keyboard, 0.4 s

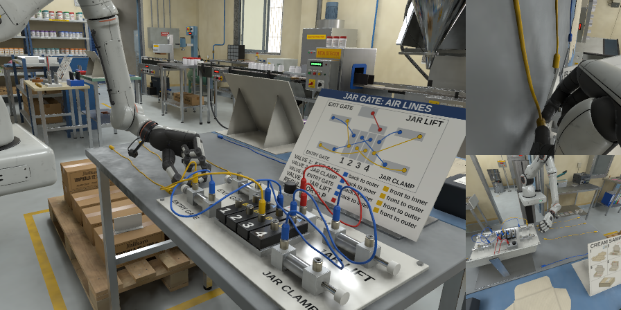R -100 377 952, 37 58 -73, 89 0 45, 0, tips 24 52 155, 26 80 157, 9 61 95, -14 58 85, -30 57 77. Base. Camera 390, 1 29 96, 100 -2 0

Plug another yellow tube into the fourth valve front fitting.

> d13 r64 s9 i11 q1 l4 thumb -1 -10 6 index -2 8 6 middle 0 1 -4 ring 0 1 -4 little 0 1 -3
